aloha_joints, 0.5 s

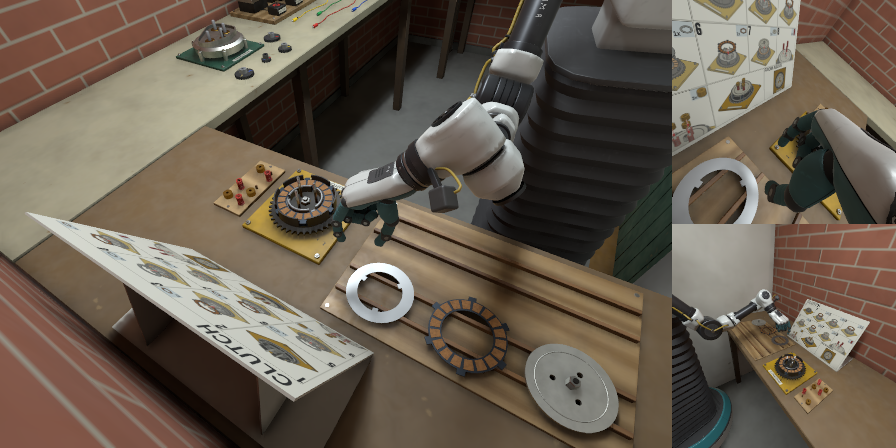R joints 30 9 80 -33 -93 74, 532 -411 111, 13 -8 -99, 13 -99 10, 24, tips 15 17 124, 21 78 126, 6 35 76, -9 33 67, -20 32 66. Torso joints 424. Base. Camera 868 -308 558, -59 -26 -76, -33 94 -6
[0.519, 0.156, 1.399, -0.571, -1.630, 1.295, 0.25, 0.015, 0.017, 0.124, 0.021, 0.078, 0.126, 0.006, 0.035, 0.076, -0.009, 0.033, 0.067, -0.020, 0.032, 0.066, 0.424, 0.000, 0.000, 0.000]

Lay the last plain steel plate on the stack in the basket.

[0.716, 0.054, 0.920, -0.604, -1.617, 1.532, 0.25, 0.015, 0.017, 0.124, 0.021, 0.078, 0.126, 0.006, 0.035, 0.076, -0.009, 0.033, 0.068, -0.018, 0.033, 0.066, 0.424, 0.000, 0.000, 0.000]
